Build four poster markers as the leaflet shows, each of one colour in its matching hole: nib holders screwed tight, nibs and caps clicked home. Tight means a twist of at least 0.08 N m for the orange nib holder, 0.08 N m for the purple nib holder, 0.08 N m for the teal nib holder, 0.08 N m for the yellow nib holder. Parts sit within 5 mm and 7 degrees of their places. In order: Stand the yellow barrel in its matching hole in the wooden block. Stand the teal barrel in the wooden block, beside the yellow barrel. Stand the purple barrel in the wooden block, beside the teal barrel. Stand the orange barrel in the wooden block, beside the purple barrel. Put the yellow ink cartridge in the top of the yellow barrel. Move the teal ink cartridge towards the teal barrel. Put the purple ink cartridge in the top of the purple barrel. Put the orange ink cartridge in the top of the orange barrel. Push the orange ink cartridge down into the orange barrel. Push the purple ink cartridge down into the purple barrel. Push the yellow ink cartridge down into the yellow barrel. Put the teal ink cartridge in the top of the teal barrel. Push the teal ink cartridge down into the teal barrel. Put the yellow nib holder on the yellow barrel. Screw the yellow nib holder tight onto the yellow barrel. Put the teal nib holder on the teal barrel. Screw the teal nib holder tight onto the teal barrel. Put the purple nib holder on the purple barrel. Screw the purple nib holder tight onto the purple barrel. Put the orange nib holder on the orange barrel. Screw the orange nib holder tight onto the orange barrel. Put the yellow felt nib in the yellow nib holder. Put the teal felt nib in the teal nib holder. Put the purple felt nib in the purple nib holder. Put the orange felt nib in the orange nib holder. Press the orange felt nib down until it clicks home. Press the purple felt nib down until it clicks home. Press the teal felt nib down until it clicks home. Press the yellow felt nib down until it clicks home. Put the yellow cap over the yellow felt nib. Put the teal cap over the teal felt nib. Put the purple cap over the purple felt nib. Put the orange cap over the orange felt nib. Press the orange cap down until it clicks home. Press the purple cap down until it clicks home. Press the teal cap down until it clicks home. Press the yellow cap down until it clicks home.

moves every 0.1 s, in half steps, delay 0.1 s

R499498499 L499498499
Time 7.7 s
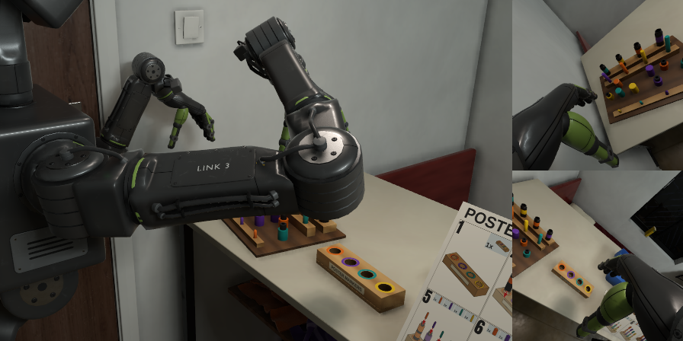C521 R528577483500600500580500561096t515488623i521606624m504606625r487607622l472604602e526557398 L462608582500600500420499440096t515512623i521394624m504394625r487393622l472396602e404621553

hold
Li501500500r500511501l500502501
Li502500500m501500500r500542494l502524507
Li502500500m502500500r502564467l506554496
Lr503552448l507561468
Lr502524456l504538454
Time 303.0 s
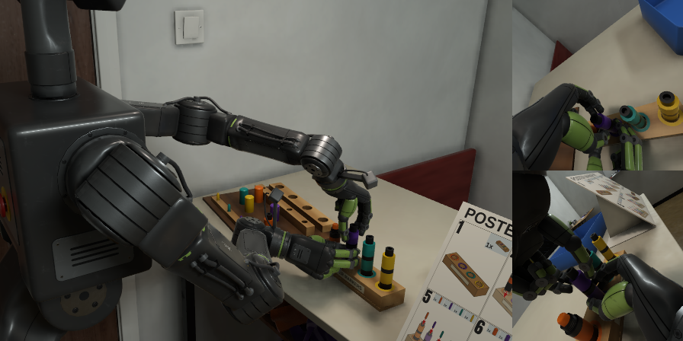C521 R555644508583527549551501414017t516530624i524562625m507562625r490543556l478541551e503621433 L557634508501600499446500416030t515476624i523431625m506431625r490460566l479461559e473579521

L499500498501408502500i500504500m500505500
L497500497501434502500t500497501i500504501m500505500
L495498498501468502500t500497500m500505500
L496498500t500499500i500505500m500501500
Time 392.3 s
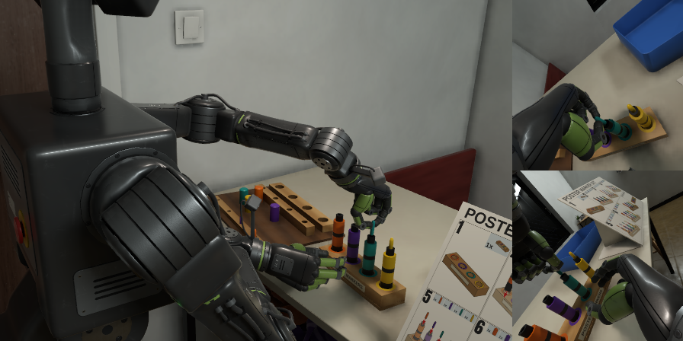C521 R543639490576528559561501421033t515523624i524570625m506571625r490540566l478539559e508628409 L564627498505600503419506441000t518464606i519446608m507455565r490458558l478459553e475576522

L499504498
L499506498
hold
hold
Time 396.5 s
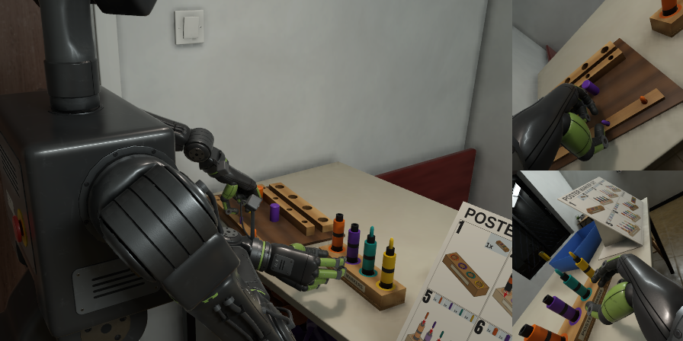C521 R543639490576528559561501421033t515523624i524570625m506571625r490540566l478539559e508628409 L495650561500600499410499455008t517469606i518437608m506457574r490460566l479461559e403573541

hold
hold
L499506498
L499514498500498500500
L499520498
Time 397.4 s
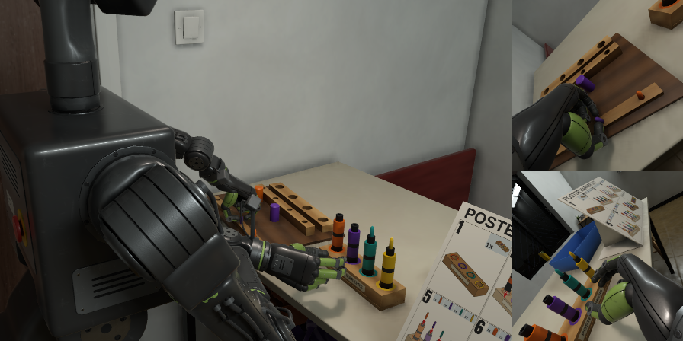C521 R543639490576528559561501421033t515523624i524570625m506571625r490540566l478539559e508628409 L495655561500600499411499455001t518465606i518441608m506457574r490460566l479461559e404575541

Li501505500
Lt500499500i501505500
Lt500501499i500501499
Lt500499498i500502498m500500498r500500498l500500499
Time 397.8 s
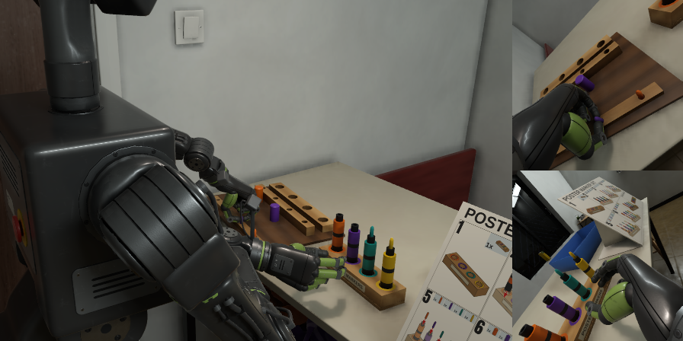C521 R543639490576528559561501421033t515523624i524570625m506571625r490540566l478539559e508628409 L495656561500600499411499455000t517465606i519445608m506457574r490460566l479461559e404576541

Lt501497497i501503497m501500497r500500497l501500497
L499494498t501496498
L499476498t501495499i501504499m500500497r500500497l501500497
L502456495i500504499m500500497r500500497l500500497
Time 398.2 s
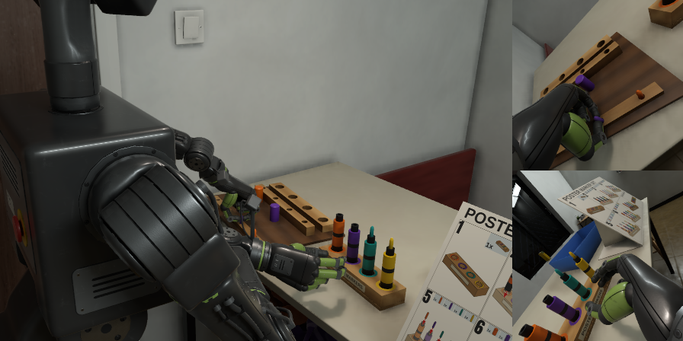C521 R543639490576528559561501421033t515523624i524570625m506571625r490540566l478539559e508628409 L495654561500600499411499455000t518464605i520446607m507457571r490460563l479461556e404575541

L513434485500494500500i500505498m500500497
L528420475500490500500t500495498m500500497r500500497l500500498e509480505
L546420460500488500500i501506497m500500497l500499498e527486508
L560430447500488500500t500494497m500500497r500499497e543494509
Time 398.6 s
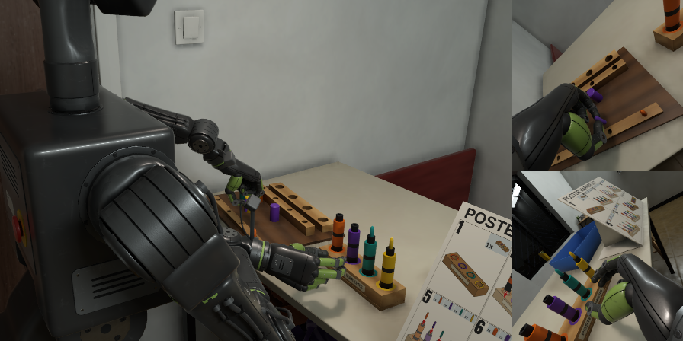C521 R543639490576527559561501421033t515523624i524570625m506571625r490540566l478539559e508628409 L501639556500600499414500449000t518464606i519446608m506457567r490460559l479461554e406571542

L570444441500486500500t501494497m500500497l500499498e561498510
L576450438500486500500t501493497i501506497
L577458436500486500500m500499498r500499499l500499499
L578462433502488499500l500499499
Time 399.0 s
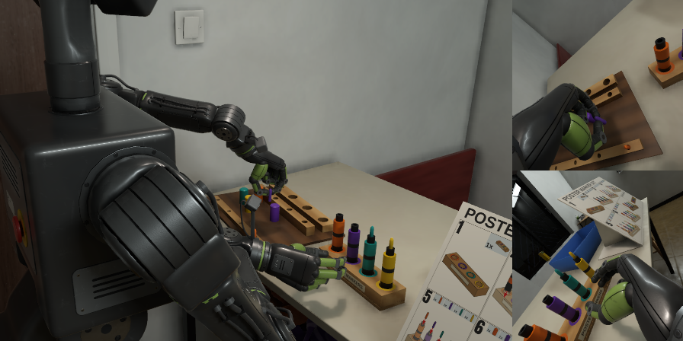C521 R543639490576528559561501421033t515523624i524570625m506571625r490540566l478539559e508628409 L516629544500600499420499441000t518463606i519446608m507456564r490459557l478459552e421572544

L579468432500488500500m500499499r500499499l500499499
L581472431499486498500e603496485
L579476432499486498500
L579480432502488499500t501494497r499499499
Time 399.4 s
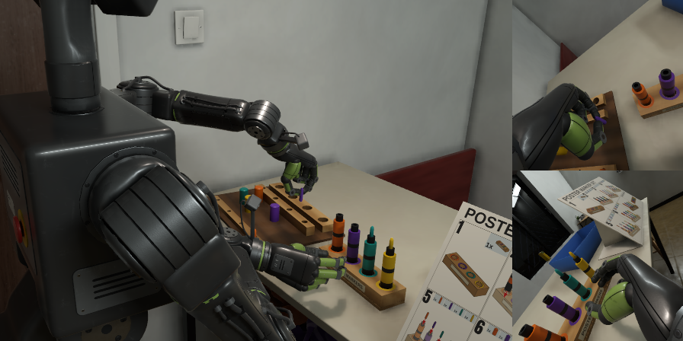C521 R543639490576528559561501421033t515523624i524570625m506571625r490540566l478539559e508628409 L534623530501600499426500433000t518463606i519446608m507455563r490458556l478458551e443571541

L581486431502488499500
L581490431499486498500
L576498434499488498500
L565508443502490499500e578504448
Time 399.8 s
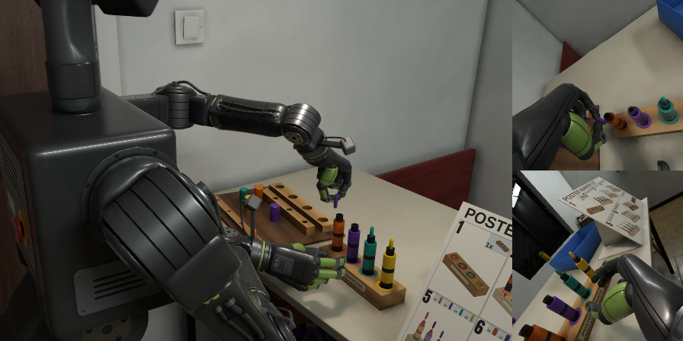C521 R543639490576528559561501421033t515523624i524570625m506571625r490540566l478539559e508628409 L551621516501600499432500426000t518463606i519446608m507455563r490457556l478458551e464573531

L540520463502492499500e549506463
L518524481
L504518494
hold
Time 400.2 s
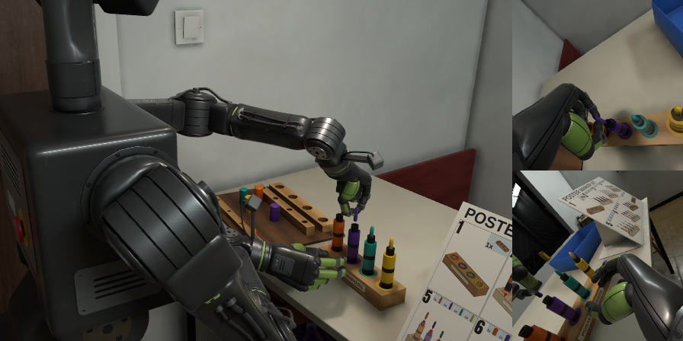C521 R543639490576528559561501421033t515523624i524570625m506571625r490540566l478539559e508628409 L557626511501600500435501424000t518463606i519446608m507455563r490457556l478458551e471574526

hold
hold
L499500498504500498500
L499502498505500498500
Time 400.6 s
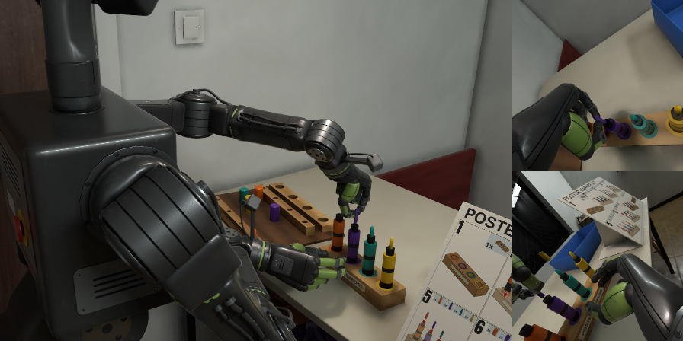C521 R543639490576528559561501421033t515523624i524570625m506571625r490540566l478539559e508628409 L557626511502600501435502424000t518463606i519446608m507455563r490457556l478458551e471575526

L498502496
L498502496
L499504498
L499504498
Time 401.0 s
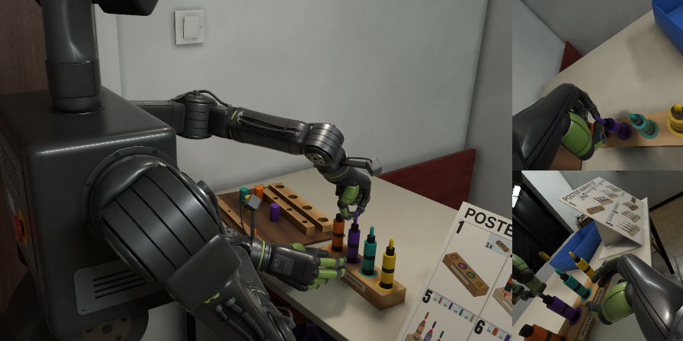C521 R543639490576528559561501421033t515523624i524570625m506571625r490540566l478539559e508628409 L557627511503600502435503424000t518463606i519446608m507455563r490457556l478458551e471575526

L499502498
hold
hold
hold
L499502498
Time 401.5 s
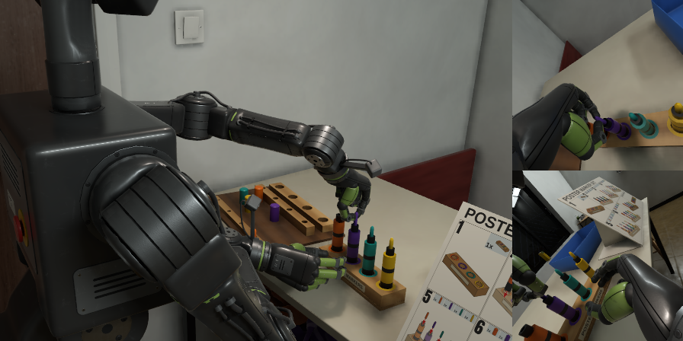C521 R543639490576528559561501421033t515523624i524570625m506571625r490540566l478539559e508628409 L557628511503600502435503424000t518463606i519446608m507455563r490457556l478458551e471576526

L499504498
L498506496501500497500
L498506496t501495498i501505497
Lt500498499i500502499
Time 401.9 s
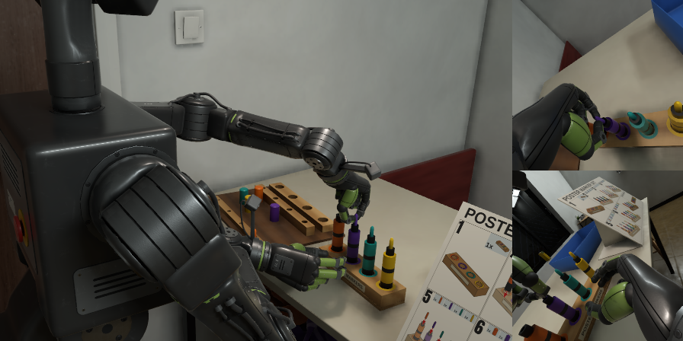C521 R543639490576528559561501421033t515523624i524570625m506571625r490540566l478539559e508628409 L557630511504600502435504424000t518463606i519446608m507455563r490457556l478458551e471577526

Lt500501500i500499500
Lt500504500i500497500
Lt500506502i499495500
Lt500506500i499492499m500501505r500500503l500501504
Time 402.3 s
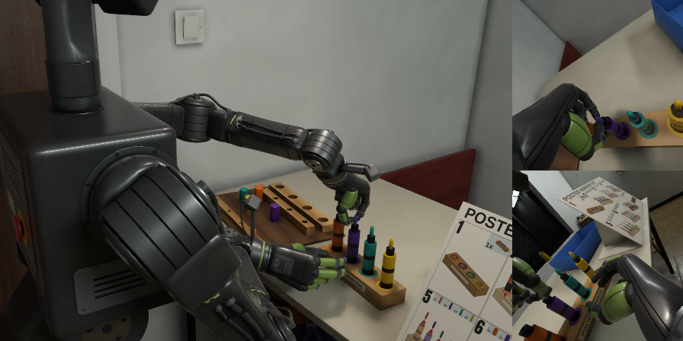C521 R543639490576528559561501421033t515523624i524570625m506571625r490540566l478539559e508628409 L557630511504600502435504424003t518467606i519443608m507455563r490457556l478458551e471577526

Lt500501500i499495500m500502507r500501503l500501503
Lm500502507r500502507l501502506
L499494498t500499500i500499500m500500506r500501504l500500503
L499480498m500499504r500500504l500499503
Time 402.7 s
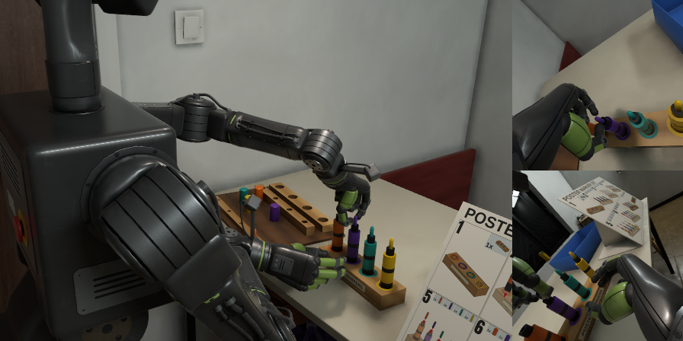C521 R543639490576528559561501421033t515523624i524570625m506571625r490540566l478539559e508628409 L557630511504600502435504424006t518468606i518438608m507458571r490459562l478460556e471577526

L496464500t500501500m500500502r500500502l500500502
L473460512500506500500m500499502r500500502l501500502
L447468528499512503500r500500502e443478545
L427484543499516503500r500500502l501500501
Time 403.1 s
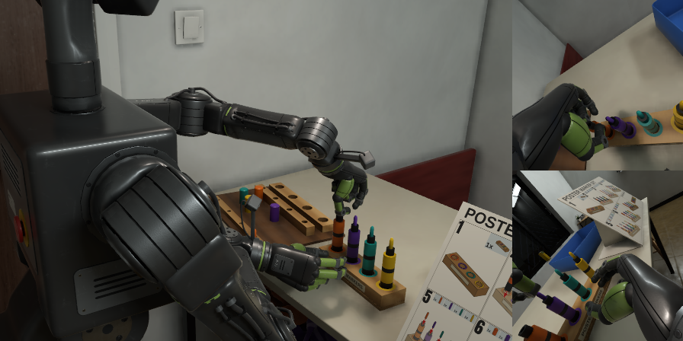C521 R543639490576528559561501421033t515523624i524570625m506571625r490540566l478539559e508628409 L552623514503600502432504427007t518469606i518437608m507456574r490459564l478460558e465573531

L417498550499518503500l500501501
L415506550499520503500r500501501
L416514548499520503500l500501501
L417522545499518503500e397500528
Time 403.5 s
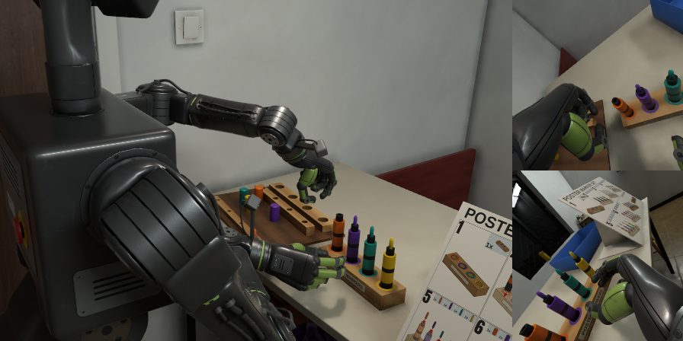C521 R543638490576527559561501421033t515523624i524570625m506571625r490540566l478539559e508628409 L534624525502600501422502437008t518469606i518437608m507456574r490460566l478461559e443573541

L418526547499518503500l501500500e400494520
L420534546499518503500
L423540545498518501500
L426546541501518502500
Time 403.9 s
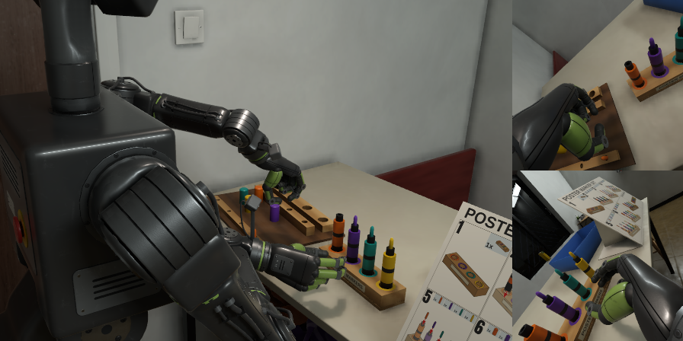C521 R543639490576528559561501421033t515523624i524570625m506571625r490540566l478539559e508628409 L516632535501600499414501448008t518469606i518437608m507456574r490460566l479461560e422573544

L432554539501518502500
L449560529499518503500
L465562520498514501500
L482554510500510500500
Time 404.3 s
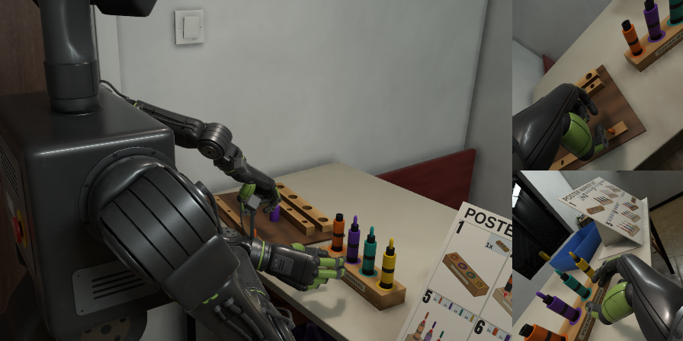C521 R543639490576528559561501421033t515523624i524570625m506571625r490540566l478539559e508628409 L505645542500600499409499459008t518469606i518437608m507456574r490460566l479461560e410574543

L493538503500506500500
L499518498
hold
hold
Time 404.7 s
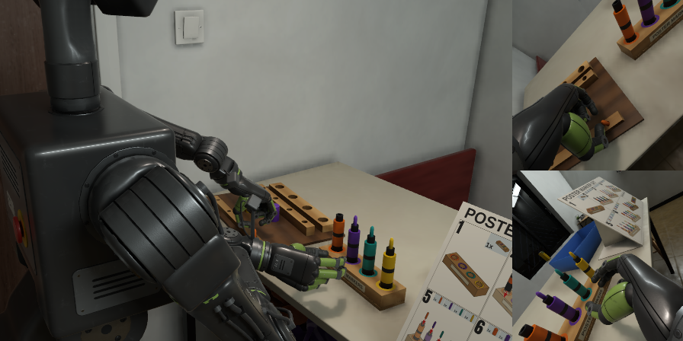C521 R543639490576527559561501421033t515523624i524570625m506571625r490540566l478539559e508628409 L504650543500600499408499462008t518469606i518437608m507456574r490460566l479461560e410576542

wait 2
L499506498
L498514496503500501500
L498520496
L498520496t500495500i500505500e509502500
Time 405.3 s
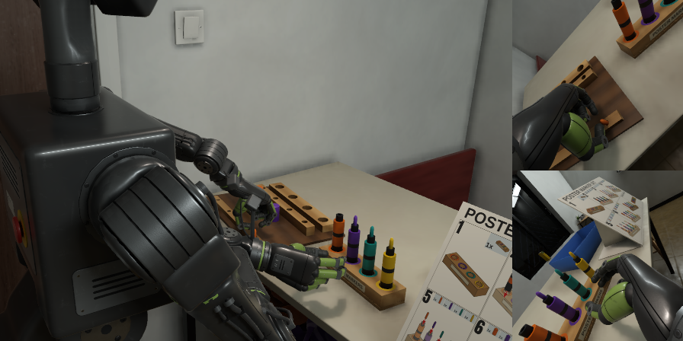C521 R543639490576528559561501421033t515523624i524570625m506571625r490540566l478539559e508628409 L504652543499600500408499462008t518469606i518437608m507456574r490460566l479461560e411577542

L499516498
L502506499
Li501505500
Lt500499500i501505500
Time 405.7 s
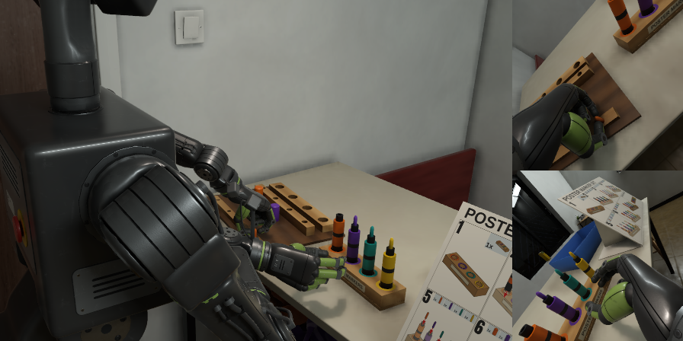C521 R543639490576528559561501421033t515523624i524570625m506571625r490540566l478539559e508628409 L504656543499600500408499462001t518464606i518442608m507456574r490460566l479461560e412577542

Lt500499500i501505500
Lt500502499i500500499
Lt500499498i500502498m500500498r500500499l500500499
Lt501496497i501503497m500500497r500500497l500500497
